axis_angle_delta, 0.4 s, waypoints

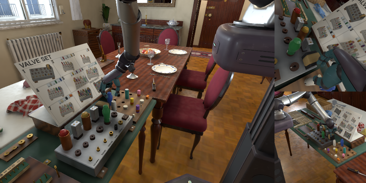R 573 -40 152, 1 0 -100, 77 64 0, 34, tips 15 22 124, 24 71 125, 6 71 125, -10 40 66, -21 40 59. Base. Camera 183 541 558, 34 -81 -49, -92 -40 2

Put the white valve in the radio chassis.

position: 0.8 -3.3 -3.7; rotation: 0.03 0.03 1.00 10.4; gripper: 3.4; thumb: 0.0 0.0 0.0; index: 0.0 0.0 0.0; middle: 0.0 0.0 0.0; little: 0.0 0.0 0.0
base: 0.0 0.0 0.0
